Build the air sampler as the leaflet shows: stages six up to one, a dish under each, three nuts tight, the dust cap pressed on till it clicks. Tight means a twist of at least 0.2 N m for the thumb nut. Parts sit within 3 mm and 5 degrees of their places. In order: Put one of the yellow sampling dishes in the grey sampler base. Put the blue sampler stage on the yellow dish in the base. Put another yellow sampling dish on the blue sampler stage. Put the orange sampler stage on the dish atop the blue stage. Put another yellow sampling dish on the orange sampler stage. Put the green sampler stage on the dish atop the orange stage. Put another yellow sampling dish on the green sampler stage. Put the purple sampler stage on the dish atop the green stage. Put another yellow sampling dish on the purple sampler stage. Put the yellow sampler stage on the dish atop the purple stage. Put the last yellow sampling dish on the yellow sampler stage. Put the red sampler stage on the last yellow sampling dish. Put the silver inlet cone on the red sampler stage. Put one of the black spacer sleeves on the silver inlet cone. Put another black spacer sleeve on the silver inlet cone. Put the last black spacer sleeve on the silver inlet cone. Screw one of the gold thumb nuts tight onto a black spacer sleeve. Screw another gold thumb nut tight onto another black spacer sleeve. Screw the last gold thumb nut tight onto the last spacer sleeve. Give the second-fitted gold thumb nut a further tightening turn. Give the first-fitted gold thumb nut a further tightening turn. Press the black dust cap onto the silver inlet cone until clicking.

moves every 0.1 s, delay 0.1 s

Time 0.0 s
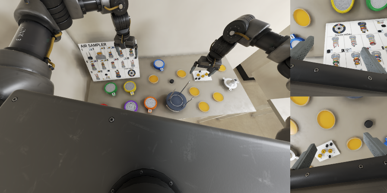C567 R597632351500600500402500518110e629551303 L475620378500600500402500518110e427539346

hold
B501500496
B503500487
B507500473
R502501500 L503500501 B510500459
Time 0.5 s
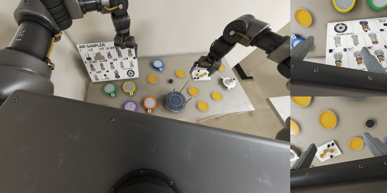C567 R597632351500600500402500518110e629551304 L475620378500600500402500518110e426539345

R504501500 B513499447
B516499437
B518499431
R500500499 L501499499 B519499426
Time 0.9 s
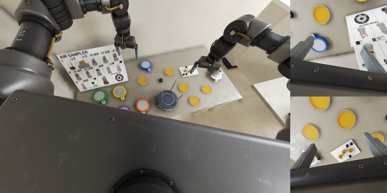C567 R597632351500600500402500518110e627551305 L475621378500600500402500518110e424539343

B519499423
R500500499 B519499422
L501500500 B518499427
B518499431
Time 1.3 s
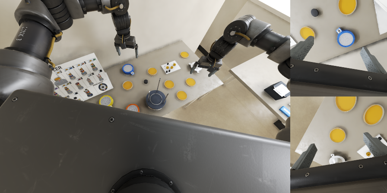C567 R597633351500600500402500518110e627551305 L476620378500600500402500518110e424539342

B515499440
B513499449
B509499462
R498498499 L497499498 B506500476
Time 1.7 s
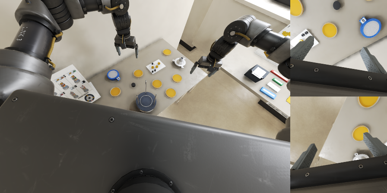C567 R597633351500600500402500518110e628551303 L475621378500600499402500518110e425539344

B503500490
R497499500 L496499499
R497499501
L499500500
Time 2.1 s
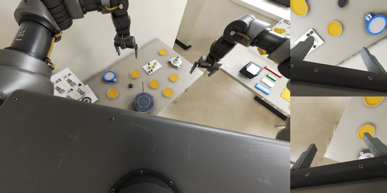C567 R597633351500600500402500518110e629551303 L475620378500600500402500518110e427539346

hold
hold
hold
hold
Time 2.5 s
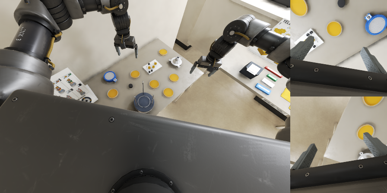C567 R597632351500600500402500518110e629551303 L475620378500600500402500518110e427539346

hold
R491507498500491500492e497496503 L490509500500505500500e494498499
R482514496500481500500e492493507 L480518500500511500500
R472522493500471500500e487490510 L468528500500517500500
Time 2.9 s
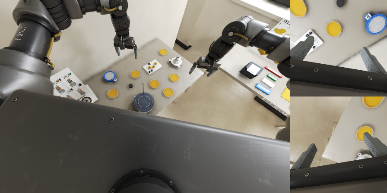C567 R595634351500600500401500511110e628550303 L473622378500600500403500522110e426539346

R466525492500466500500e482492513 L461535500500520500500
R464528491500463500500 L456540500500522500500
R464528491500462500500 L456540500500523500500
R465530490500462500500 L457540500500524500500
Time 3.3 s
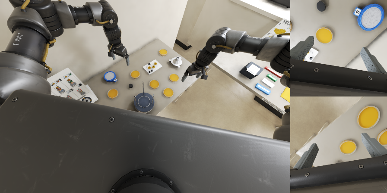C567 R583644348500600500406500466102e622549308 L458637378500600499412500548110e417544343

R465529491500462500500 L458539500500524500500
R465529492500463500500 L457539500500523500500
R464528491500463501500 L456539500501523500500
R465528491500464500500 L457538500501522500500
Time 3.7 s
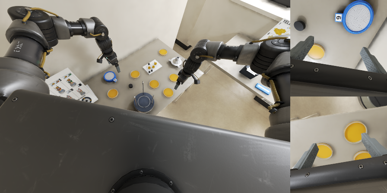C567 R569656344500600499435500424102e612555313 L441652378500600499432500574110e407552339

R466527491500465500500 L461536500501521500500
R471523493500471500500 L468530500500517500500
R478519494500478501500 L475523501500513500500
R487511497501487501500 L485513500500508500500
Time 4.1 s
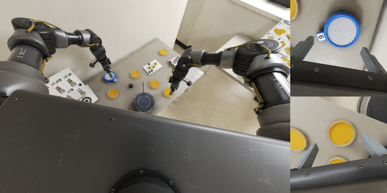C567 R557666341501600499474499403102e601562316 L427666378500600500454500589110e402559336

L494504500501503500500
hold
hold
hold
